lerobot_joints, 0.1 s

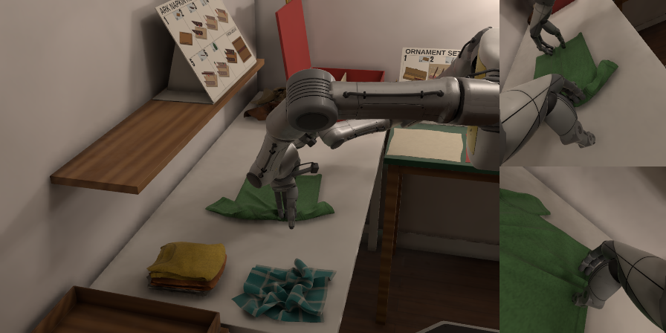R joints 31 37 -48 101 16 -70 57, 669 -200 17, 3 0 -100, 100 1 3, 47, tips 13 18 134, 25 80 135, 6 81 135, -11 76 132. L joints 91 39 -127 85 -41 21 136, 571 81 32, -16 22 -96, -30 92 26, 75, tips 11 -6 134, 25 -96 135, 7 -97 135, -11 -97 132. Torso joints 739. Base. Camera 240 1415 888, 29 -85 -45, -95 -30 -4
{"right_j1.pos": 31.1, "right_j2.pos": 37.2, "right_j3.pos": -47.7, "right_j4.pos": 100.8, "right_j5.pos": 15.7, "right_j6.pos": -69.6, "right_j7.pos": 57.5, "right_grip.pos": 45, "right_thumb_x.pos": 13.2, "right_thumb_y.pos": 17.8, "right_thumb_z.pos": 133.9, "right_index_x.pos": 24.7, "right_index_y.pos": 80.4, "right_index_z.pos": 135.2, "right_middle_x.pos": 6.2, "right_middle_y.pos": 81.3, "right_middle_z.pos": 135.0, "right_ring_x.pos": -11.3, "right_ring_y.pos": 75.9, "right_ring_z.pos": 131.6, "left_j1.pos": 90.8, "left_j2.pos": 38.5, "left_j3.pos": -127.5, "left_j4.pos": 85.0, "left_j5.pos": -41.5, "left_j6.pos": 21.3, "left_j7.pos": 135.8, "left_grip.pos": 72, "left_thumb_x.pos": 11.2, "left_thumb_y.pos": -5.6, "left_thumb_z.pos": 133.9, "left_index_x.pos": 25.2, "left_index_y.pos": -95.9, "left_index_z.pos": 135.4, "left_middle_x.pos": 6.7, "left_middle_y.pos": -96.8, "left_middle_z.pos": 135.1, "left_ring_x.pos": -11.4, "left_ring_y.pos": -97.3, "left_ring_z.pos": 131.6, "t1.pos": 738.6, "forward.pos": 0.0, "left.pos": 0.0, "turn_left.pos": 0.0}

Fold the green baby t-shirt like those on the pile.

{"right_j1.pos": 30.9, "right_j2.pos": 37.1, "right_j3.pos": -47.7, "right_j4.pos": 100.6, "right_j5.pos": 15.3, "right_j6.pos": -69.2, "right_j7.pos": 57.6, "right_grip.pos": 44, "right_thumb_x.pos": 13.2, "right_thumb_y.pos": 19.7, "right_thumb_z.pos": 133.9, "right_index_x.pos": 24.7, "right_index_y.pos": 80.8, "right_index_z.pos": 135.2, "right_middle_x.pos": 6.3, "right_middle_y.pos": 81.8, "right_middle_z.pos": 135.1, "right_ring_x.pos": -11.3, "right_ring_y.pos": 75.8, "right_ring_z.pos": 131.7, "left_j1.pos": 90.6, "left_j2.pos": 40.2, "left_j3.pos": -127.8, "left_j4.pos": 86.2, "left_j5.pos": -41.9, "left_j6.pos": 21.2, "left_j7.pos": 135.0, "left_grip.pos": 72, "left_thumb_x.pos": 10.8, "left_thumb_y.pos": -5.0, "left_thumb_z.pos": 133.9, "left_index_x.pos": 25.2, "left_index_y.pos": -96.0, "left_index_z.pos": 135.4, "left_middle_x.pos": 6.0, "left_middle_y.pos": -96.0, "left_middle_z.pos": 135.1, "left_ring_x.pos": -11.4, "left_ring_y.pos": -96.5, "left_ring_z.pos": 131.8, "t1.pos": 738.3, "forward.pos": 0.0, "left.pos": 0.1, "turn_left.pos": 0.0}
